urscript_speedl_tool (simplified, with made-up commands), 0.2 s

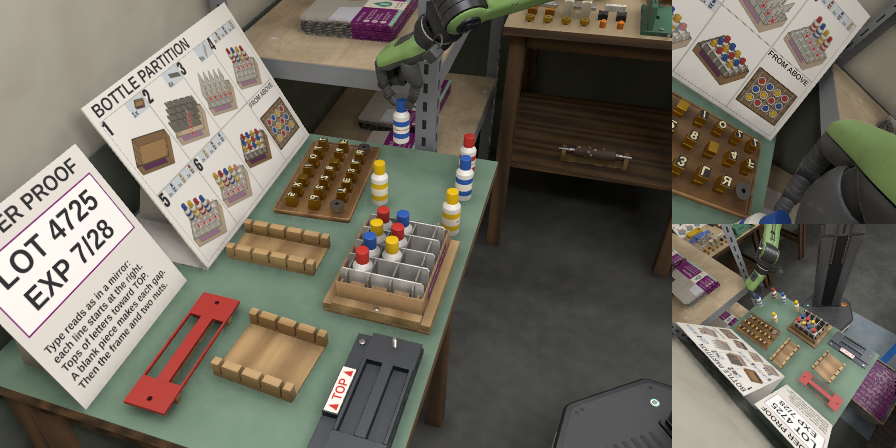R 85 547 1030, 9 98 15, -83 -1 55, 5, tips 15 32 124, 16 60 125, 7 44 64, -10 42 56. Base. Camera 688, -3 62 78, 100 5 0

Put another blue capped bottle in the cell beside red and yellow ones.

speedl(in_tool([0.128, -0.065, -0.107, -0.07, 0.04, -0.47]), a=5)
rq_move(255)
set_thumb([0.000, 0.000, 0.000])
set_index([0.000, 0.000, 0.000])
set_middle([0.000, 0.003, -0.007])
set_ring([0.000, 0.006, -0.005])
set_base([0.000, 0.000, 0.00])
